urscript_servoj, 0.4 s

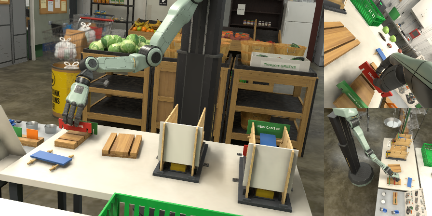R joints 24 32 60 24 -61 -59, 738 -213 84, 8 -18 -98, 91 42 0, 0, tips 21 52 147, 29 72 148, 4 68 150, -16 78 146. Torso joints 751. Base. Camera 1909 780 624, -86 -42 -29, -46 88 7
servoj([0.4225, 0.5542, 1.0479, 0.4129, -1.0651, -1.0242])
rq_move(255)
set_thumb([0.021, 0.052, 0.147])
set_index([0.029, 0.072, 0.148])
set_middle([0.004, 0.068, 0.150])
set_ring([-0.016, 0.078, 0.146])
set_torso([0.751])
set_base([0.000, 0.000, 0.0000])

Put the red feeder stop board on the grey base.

servoj([0.4225, 0.5146, 1.1232, 0.4275, -1.0849, -1.0184])
set_thumb([0.024, 0.084, 0.129])
set_index([0.027, 0.056, 0.142])
set_middle([0.005, 0.056, 0.145])
set_base([0.000, 0.000, 0.0001])
